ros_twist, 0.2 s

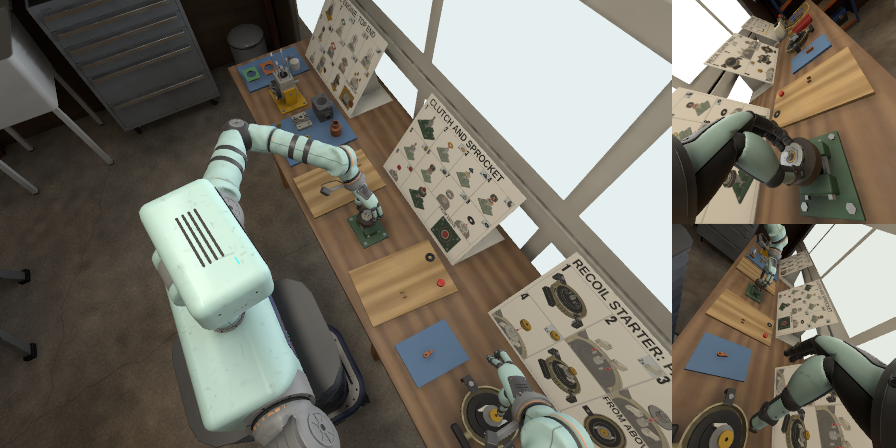R 412 -310 1133, 0 0 -100, 47 88 0, 81, tips 13 -10 103, 18 89 104, 3 90 105. L 419 229 972, 1 -3 -100, -47 88 -3, 29, tips 12 -17 104, 20 -58 105, 6 -58 105. Base. Camera 141 -257 1950, 16 45 -88, 90 -44 -6

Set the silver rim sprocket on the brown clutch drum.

right_twist: {linear: {x: 0.000, y: 0.000, z: 0.000}, angular: {x: 0.00, y: 0.00, z: 0.00}}
right_gripper: {position: 0.081}
right_thumb: {thumb_x: 0.000, thumb_y: 0.000, thumb_z: 0.000}
right_index: {index_x: 0.000, index_y: 0.000, index_z: 0.000}
right_middle: {middle_x: 0.000, middle_y: 0.000, middle_z: 0.000}
left_twist: {linear: {x: 0.000, y: 0.000, z: 0.000}, angular: {x: 0.00, y: 0.00, z: 0.00}}
left_gripper: {position: 0.014}
left_thumb: {thumb_x: -0.002, thumb_y: 0.027, thumb_z: 0.010}
left_index: {index_x: 0.001, index_y: -0.014, index_z: 0.005}
left_middle: {middle_x: 0.004, middle_y: -0.010, middle_z: 0.006}
cmd_vel: {linear: {x: 0.000, y: 0.000}, angular: {z: 0.00}}
